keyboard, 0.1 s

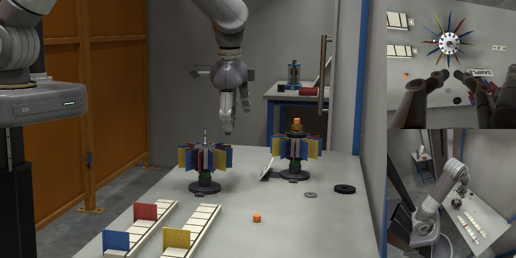R 95 250 1309, 2 99 12, 23 -13 96, 9, tips 0 -17 175, 30 124 157, 0 15 178, -30 122 160. Base. Camera 1296, 0 20 98, 100 0 0

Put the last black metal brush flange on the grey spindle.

> ring 0 1 0
